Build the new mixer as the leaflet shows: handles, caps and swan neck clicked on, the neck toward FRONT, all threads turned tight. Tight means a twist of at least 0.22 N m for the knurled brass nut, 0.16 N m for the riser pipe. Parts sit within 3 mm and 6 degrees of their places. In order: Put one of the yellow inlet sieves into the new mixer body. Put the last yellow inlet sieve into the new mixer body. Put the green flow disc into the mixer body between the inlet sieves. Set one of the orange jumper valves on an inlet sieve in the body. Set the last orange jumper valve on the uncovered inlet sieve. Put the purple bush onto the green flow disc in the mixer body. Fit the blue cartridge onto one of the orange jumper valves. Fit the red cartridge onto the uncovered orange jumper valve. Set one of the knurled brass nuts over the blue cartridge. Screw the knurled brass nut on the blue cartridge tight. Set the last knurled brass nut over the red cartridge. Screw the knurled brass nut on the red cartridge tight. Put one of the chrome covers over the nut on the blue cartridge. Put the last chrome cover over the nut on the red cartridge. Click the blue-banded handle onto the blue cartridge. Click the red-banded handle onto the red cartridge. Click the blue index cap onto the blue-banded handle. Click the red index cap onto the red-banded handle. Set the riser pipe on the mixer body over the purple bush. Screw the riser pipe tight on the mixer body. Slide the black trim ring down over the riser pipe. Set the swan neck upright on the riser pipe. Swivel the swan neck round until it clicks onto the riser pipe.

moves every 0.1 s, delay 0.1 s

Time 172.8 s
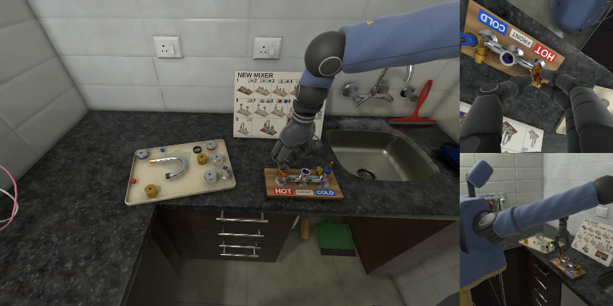C543 R547614369498600500409498459013t500481675i515516676m485517676e646495336 E494544

R483475504500494500500t500493502i500508502m500507502
R472488510500489499500t500485502i500516502m500515502
R461500514500485499500
R450509516500481500500t500491500m500510500e455495533
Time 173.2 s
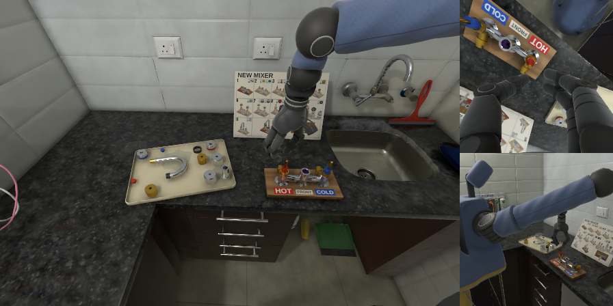C543 R536609373499600500416499445037t500469677i515529678m485529678e635490343 E494544

R445511518501478500500i500504500e449496535
R442512519501477500500i500502500e446500535
R441512520501477500500e444503533
R441513520501477500500e444505530
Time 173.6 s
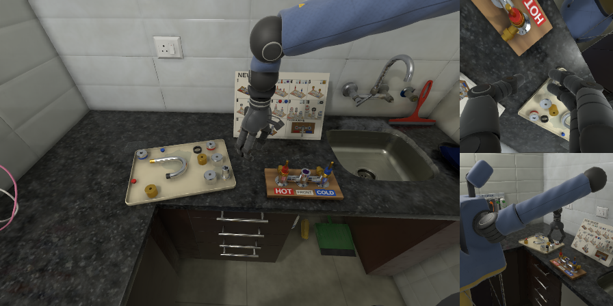C543 R515614380499600499436499423045t500466676i515533678m485533678e617488354 E494544

R441513520501477501500e444505526
R441513520501477501500e443506523
R442512520501477500500e442507520
R444511519502477500500e444509517
